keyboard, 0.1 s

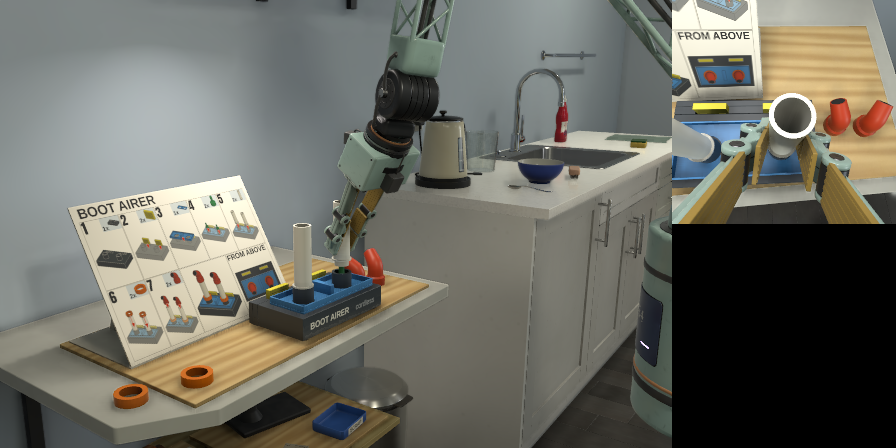R 12 358 1332, -33 86 38, 75 0 66, 33. Base. Camera 518, 0 24 97, 100 0 0

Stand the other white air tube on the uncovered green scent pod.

> f1 x6
